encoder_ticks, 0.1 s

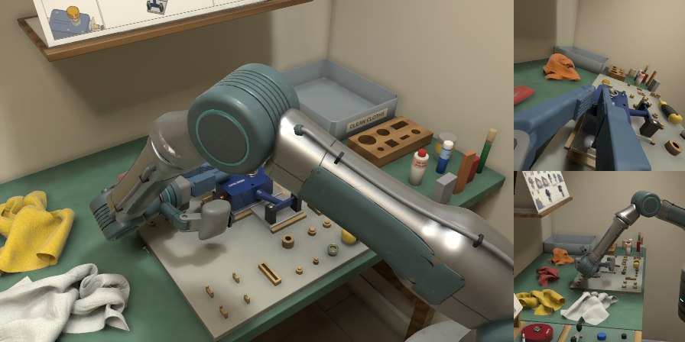R joints -19 60 81 -72 93 -36, 648 -37 96, 6 -99 -15, -100 -6 0, 8. Torso joints 113. Base. Camera 13 436 695, 59 -53 -60, -66 -75 0
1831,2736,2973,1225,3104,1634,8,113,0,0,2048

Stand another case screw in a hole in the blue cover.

1832,2739,2971,1225,3104,1635,8,113,0,0,2048
